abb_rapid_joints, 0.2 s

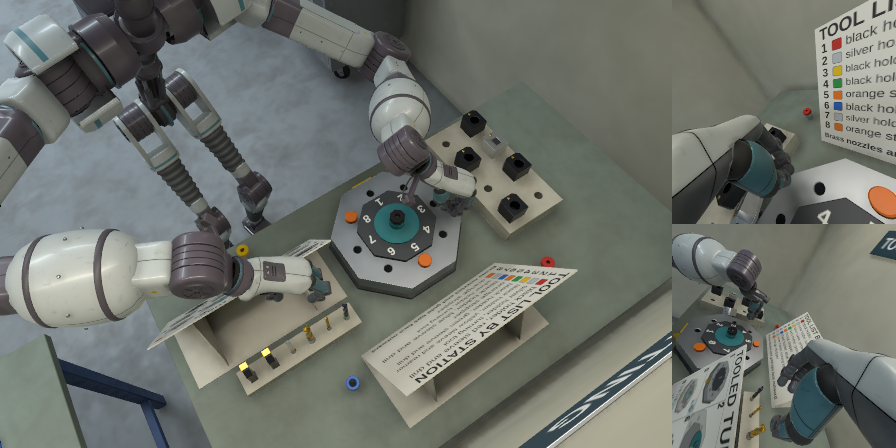R joints 135 55 -108 109 98 -47 3, 716 -157 291, 1 0 -100, 64 77 1, 46, tips 21 25 153, 34 91 155, 9 91 155. L joints 72 38 -43 105 18 -108 79, 780 278 134, 4 3 -100, -69 -72 -5, 0, tips 21 -56 152, 33 -66 154, 7 -62 153. Torso joints 454. Base. Camera 1031 -276 1164, -37 28 -89, 71 70 -7
T_ROB_R: MoveAbsJ [135.4,55.1,-108.0,109.1,98.1,-47.4,2.6], vmax, fine, tool0;
T_ROB_R: g_MoveTo 45.9;
T_ROB_R: Set_thumb [20.8,24.8,153.0];
T_ROB_R: Set_index [34.0,91.1,155.0];
T_ROB_R: Set_middle [9.4,91.1,154.7];
T_ROB_L: MoveAbsJ [72.0,38.0,-43.1,105.2,17.6,-108.4,78.6], vmax, fine, tool0;
T_ROB_L: g_MoveTo 0.0;
T_ROB_L: Set_thumb [21.5,-55.7,151.7];
T_ROB_L: Set_index [32.9,-65.9,154.1];
T_ROB_L: Set_middle [7.4,-62.4,153.1];
Set_torso [453.5];
Set_base [0.0,0.0,0.0];

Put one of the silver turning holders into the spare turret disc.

T_ROB_R: MoveAbsJ [135.5,55.0,-108.0,109.2,98.0,-47.5,2.7], vmax, fine, tool0;
T_ROB_R: Set_thumb [21.0,24.5,153.3];
T_ROB_R: Set_index [33.9,91.6,155.2];
T_ROB_L: MoveAbsJ [71.8,39.7,-41.6,107.3,19.7,-106.9,76.2], vmax, fine, tool0;
T_ROB_L: g_MoveTo 44.4;
T_ROB_L: Set_thumb [21.5,-23.2,153.6];
T_ROB_L: Set_index [35.9,-94.8,155.5];
T_ROB_L: Set_middle [8.3,-95.4,154.9];
Set_base [0.1,0.0,0.0];
